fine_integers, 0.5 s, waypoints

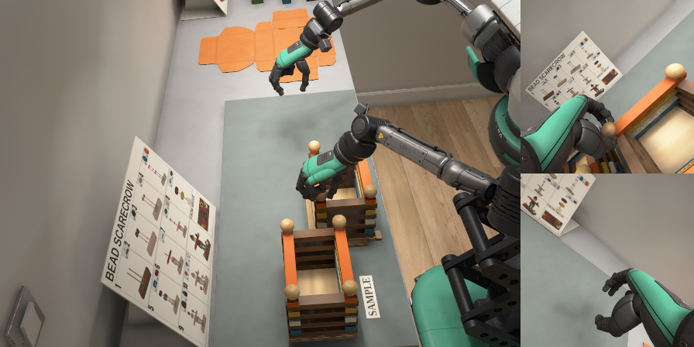R 583 -313 1023, 0 1 -100, 100 0 0, 44, tips 15 17 124, 24 76 125, 7 77 126, -10 40 66, -21 39 60. L 547 92 1009, 0 0 -100, -99 17 0, 22, tips 15 -28 124, 24 -64 126, 6 -65 125, -10 -41 58, -21 -41 53. Base. Camera 624 978 1886, 4 -74 -67, -100 3 -10
58256,-31314,102265,-22159,-22153,-135,4402,1472,1742,12398,2399,7631,12507,652,7658,12554,-957,4030,6612,-2132,3903,5980,54706,9250,100945,20257,-23963,-9,2179,1513,-2764,12425,2425,-6404,12586,640,-6481,12534,-977,-4073,5844,-2133,-4056,5274,0,0,0

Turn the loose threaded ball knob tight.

58244,-31375,102297,-22162,-22156,-145,4391,1496,1759,12389,2394,7607,12485,645,7602,12483,-963,4046,6591,-2113,3894,5928,54740,9191,101041,7116,-30456,-41,723,1655,-4235,12028,2261,-5572,12331,631,-5841,12281,-971,-4225,5620,-2131,-4154,5103,-11,-2,0
